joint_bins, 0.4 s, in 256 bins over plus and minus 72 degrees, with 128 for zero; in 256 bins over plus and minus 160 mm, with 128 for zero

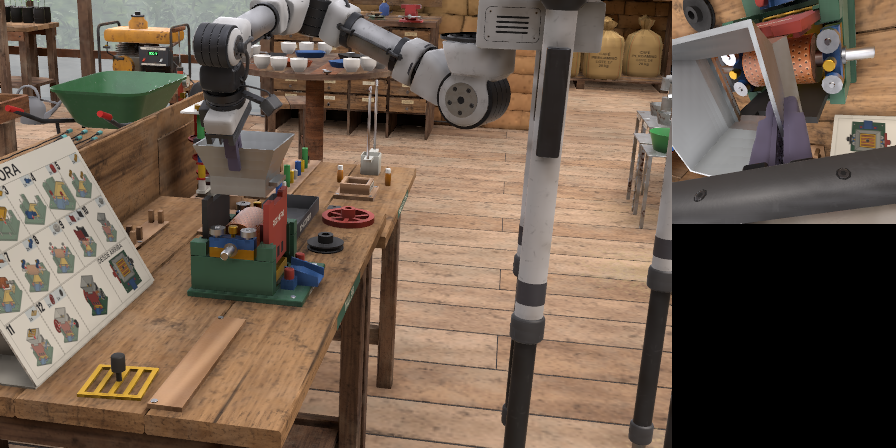R joints 22 112 -91 108 -72 105 -95, 630 176 1042, 1 -39 -92, 0 92 -39, 3. Torso joints 668. Base. Camera 190 1586 1399, 17 -94 -30, -98 -19 2

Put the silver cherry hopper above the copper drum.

128 129 127 131 124 127 131 0 128 128 128 128
